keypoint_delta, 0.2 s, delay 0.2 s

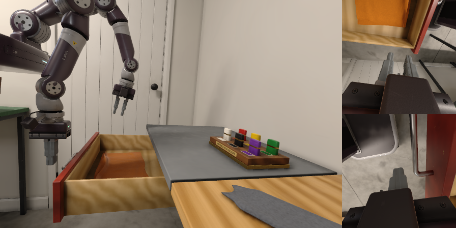R -356 233 515, 1 100 0, 97 0 25, 0. L -239 105 802, -21 98 -5, -94 -22 -25, 24. Base. Camera 978, 1 12 99, 100 -7 0

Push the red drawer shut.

R499542499500501502500501502 L501501499499499501499499501 B500500500
